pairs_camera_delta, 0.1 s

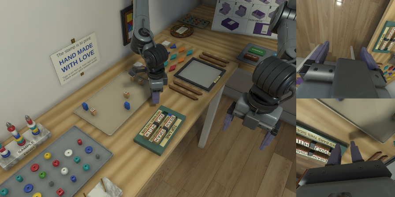R 29 -4 926, 1 70 71, -10 -71 70, 30. L 268 100 615, 0 70 71, -80 -43 43, 94. Base. Camera 725, -1 -70 -71

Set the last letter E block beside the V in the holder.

R: position x=-15 y=-22 z=+22 rotation rx=+0.1 ry=+17.9 rz=+18.2 | L: position x=+0 y=+0 z=+0 rotation rx=-0.1 ry=+0.0 rz=+0.0 | base forward=+0 left=+0 turn_left=+0.0
